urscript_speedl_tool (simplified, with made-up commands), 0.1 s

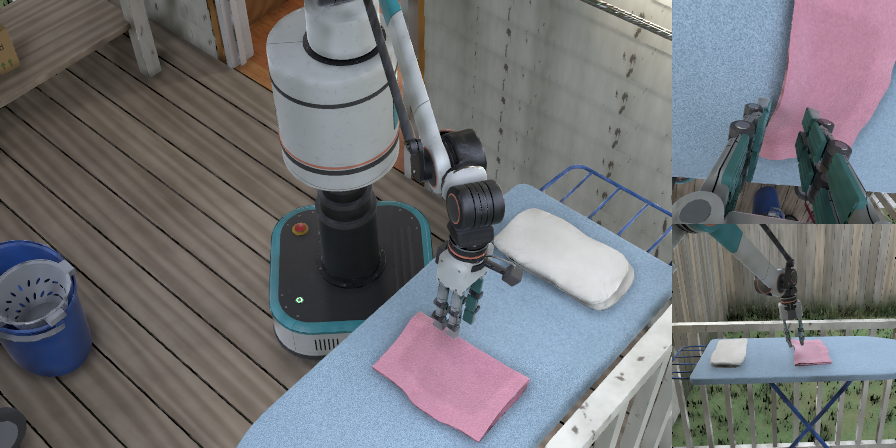R 110 1347 961, -11 99 -11, -66 -16 -73, 35. Camera 2304, -5 75 66, 100 7 0

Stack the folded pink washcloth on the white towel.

speedl(in_tool([0.106, 0.002, 0.110, 0.00, 0.00, 0.00]), a=5)
rq_move(181)
